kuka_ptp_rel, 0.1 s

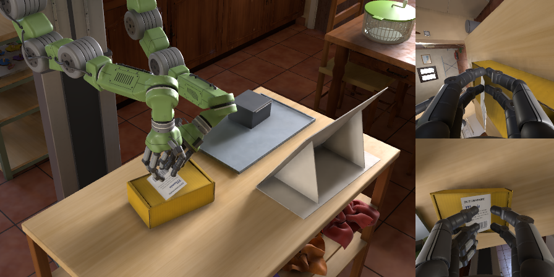R joints -16 28 63 7 41 -121 150, 615 -42 152, 0 0 -100, -4 -100 0, 20, tips 18 -18 146, 18 18 146, -18 18 146, -18 -18 147. L joints 2 1 43 52 97 -118 -47, 527 1 101, -3 -84 -55, 2 55 -84, 0, tips 18 7 146, 18 -6 146, -18 -7 146, -18 6 146. Torso joints 743. Base. Camera 1579 -599 1068, -66 48 -59, 57 82 3

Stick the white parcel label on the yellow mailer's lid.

R: PTP_REL {A1 -0.44, A2 0.06, A3 -1.55, A4 0.39, A5 -0.92, A6 1.64, A7 -0.47}
R: GRIP(19.9)
L: PTP_REL {A1 0.03, A2 -0.09, A3 0.05, A4 0.06, A5 0.03, A6 -0.05, A7 0.03}
